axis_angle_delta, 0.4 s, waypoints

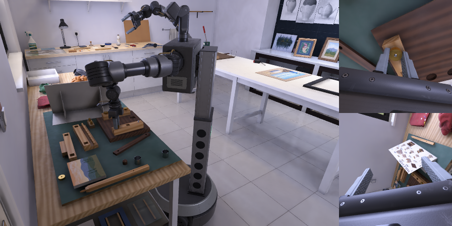R 550 -283 591, 60 62 -50, -1 -63 -78, 110. L 367 341 93, 0 0 -100, 16 -99 0, 27. Base. Camera -204 1394 736, 21 -88 -43, -97 -24 1

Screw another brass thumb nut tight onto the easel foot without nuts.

right position: 0.0 0.0 0.0
left position: 0.0 0.0 0.0; rotation: 0.00 0.00 -1.00 53.6; gripper: 1.7
base: 0.0 0.0 0.0
